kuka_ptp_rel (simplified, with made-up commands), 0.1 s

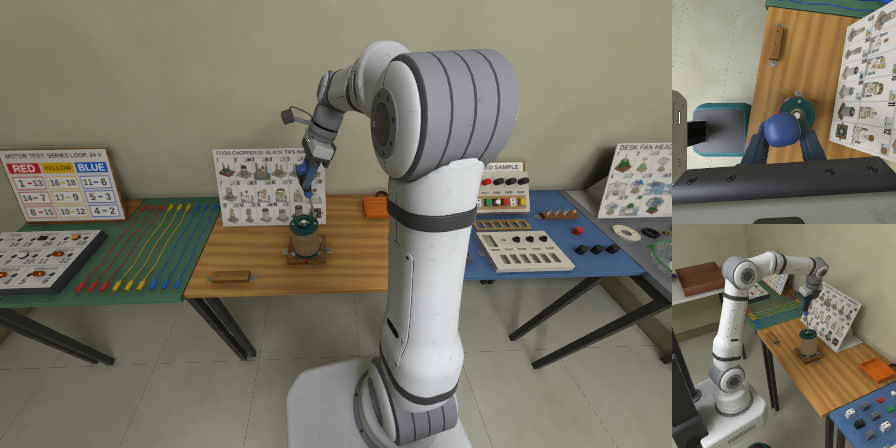R joints -2 14 95 24 74 -100, 551 101 336, -3 39 -92, 100 7 0, 33. Torso joints 477. Base. Camera 3 133 710, 69 -15 -71, -21 -98 0

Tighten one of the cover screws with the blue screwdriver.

PTP_REL {A1 1.47, A2 1.06, A3 -0.15, A4 2.21, A5 0.34, A6 -2.14}
GRIP(0.3)
